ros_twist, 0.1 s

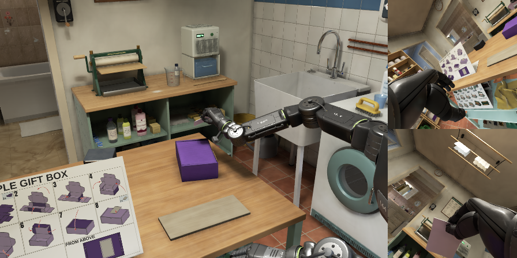R 607 -666 211, 57 -71 -41, 26 -32 91, 0, tips 12 35 104, 17 42 106, 3 45 105, -10 42 101, -24 40 91. L 507 158 190, 37 -19 -91, -81 41 -42, 48, tips 13 -9 104, 17 -70 105, 3 -70 105, -11 -71 102, -23 -72 92. Base. Camera 592 691 765, 4 -91 -41, -100 -3 -3

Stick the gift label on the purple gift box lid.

right_twist: {linear: {x: -0.009, y: -0.007, z: 0.001}, angular: {x: 0.01, y: -0.03, z: 0.00}}
right_gripper: {position: 0.000}
right_thumb: {thumb_x: 0.000, thumb_y: 0.000, thumb_z: 0.000}
right_index: {index_x: 0.000, index_y: 0.000, index_z: 0.000}
right_middle: {middle_x: 0.000, middle_y: 0.000, middle_z: 0.000}
right_ring: {ring_x: 0.000, ring_y: 0.000, ring_z: 0.000}
right_little: {little_x: 0.000, little_y: 0.000, little_z: 0.000}
left_twist: {linear: {x: -0.009, y: -0.007, z: 0.005}, angular: {x: 0.01, y: -0.03, z: 0.00}}
left_gripper: {position: 0.048}
left_thumb: {thumb_x: 0.000, thumb_y: 0.000, thumb_z: 0.000}
left_index: {index_x: 0.000, index_y: 0.000, index_z: 0.000}
left_middle: {middle_x: 0.000, middle_y: 0.000, middle_z: 0.000}
left_ring: {ring_x: 0.000, ring_y: 0.000, ring_z: 0.000}
left_little: {little_x: 0.000, little_y: 0.000, little_z: 0.000}
cmd_vel: {linear: {x: -0.118, y: -0.168}, angular: {z: 0.04}}
